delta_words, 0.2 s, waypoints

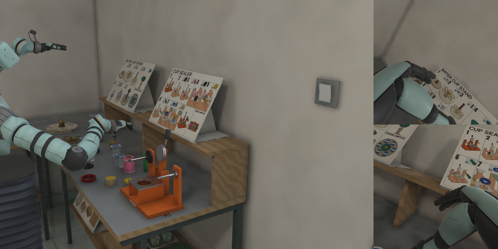R -312 518 1698, 2 77 64, 77 -42 49, 74, tips 12 -4 105, 18 83 105, 3 83 105. L -665 133 1992, 99 15 7, 7 -4 -100, 81, tips 13 10 103, 18 -89 104, 3 -89 105. Base. Camera 731, 0 27 96, 100 0 0

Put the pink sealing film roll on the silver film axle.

R right 3 down 15 near 6 tipaway 2 cw 6 tipleft 7 close 1t500500500i500500500m500500500 L right 0 B500500500
